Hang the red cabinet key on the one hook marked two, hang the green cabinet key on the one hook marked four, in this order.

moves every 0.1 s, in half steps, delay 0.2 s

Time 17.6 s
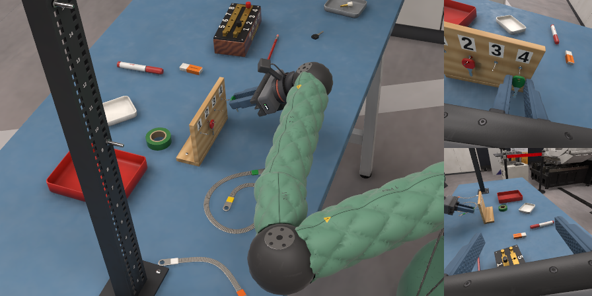C544 R494725674442524422419482555110e635776721 L490766567418547533538500593019e512735425

L500498498
L498500500
L493502502
L493502504
L493502502
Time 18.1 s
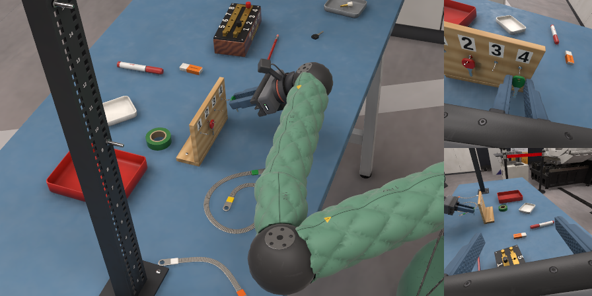C544 R494725674442524422419482555110e635776721 L489767568418547533538500593019e512735426

L493502502
L491502502501500504500
L491502502504500509500
L494500500505500512500
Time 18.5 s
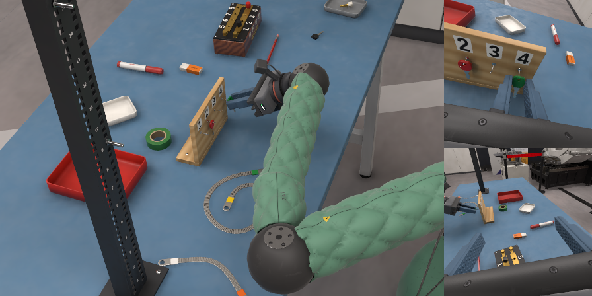C544 R494725674442524422419482555110e635776721 L487768569418546534538500592019e511736426

L494500500505500512500
L496500501505500512500
L498498500504500509500
hold
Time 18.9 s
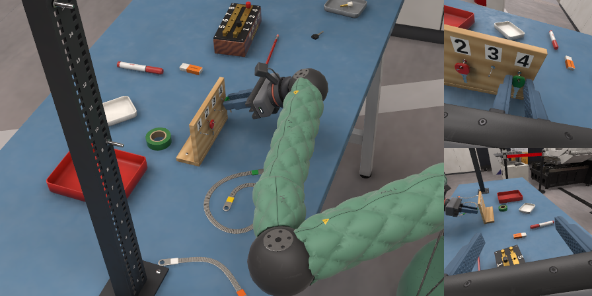C544 R494725674442524422419482555110e635776721 L485768569415539535538500593019e512739426

hold
hold
L500498498500500500513
hold
hold
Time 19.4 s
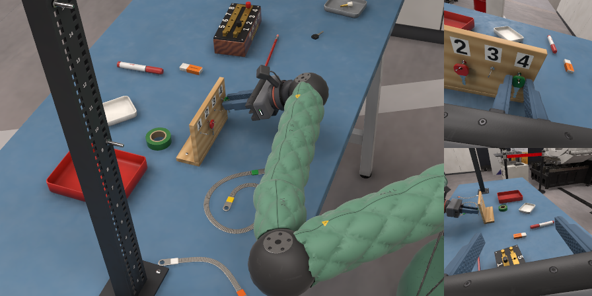C544 R494725674442524422419482555110e635776721 L485769569414536535538500593025e512739426

hold
L509492496
L521484491
L540468481500500500511
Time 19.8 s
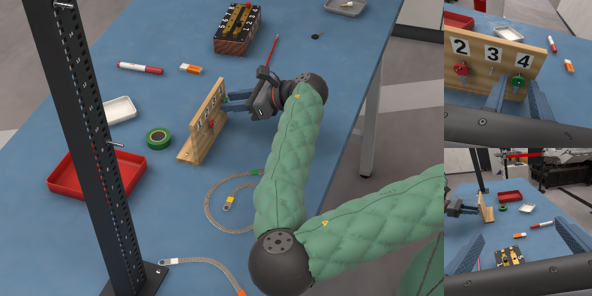C544 R494725674442524422419482555110e635776721 L485768569414536535538500592032e512739426

L560450474
L569432470502500500527
L569422470
L553426476500500500516
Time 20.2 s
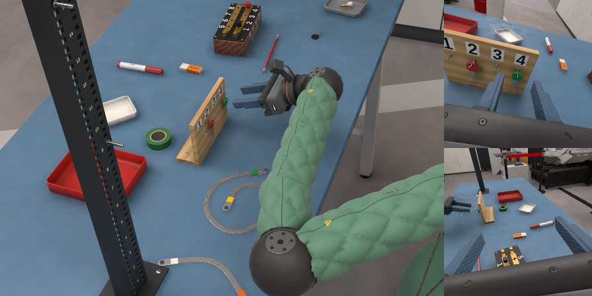C544 R494725674442524422419482555110e635776721 L498757564414536536538500592070e513735424

L535444484
L519466490
L509484496
hold
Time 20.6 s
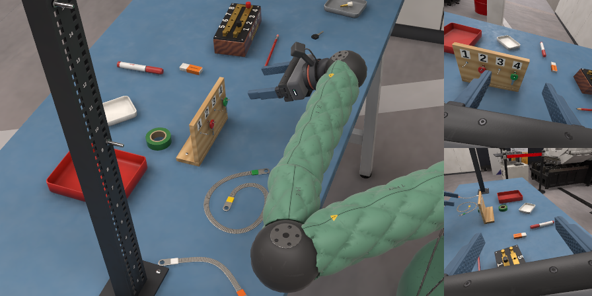C544 R494725674442524422419482555110e635776721 L505747561414536536538500592080e513728422

hold
hold
hold
hold
